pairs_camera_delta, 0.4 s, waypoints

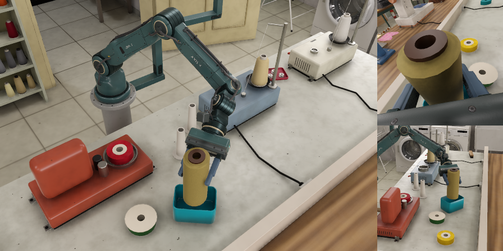R 16 132 915, -38 86 -34, -91 -28 29, 63. Camera 896, 1 -73 -69

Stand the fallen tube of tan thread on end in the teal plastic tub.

position x=-1 y=+36 z=+34 rotation rx=+0.0 ry=+0.2 rz=-0.1 grip=-16
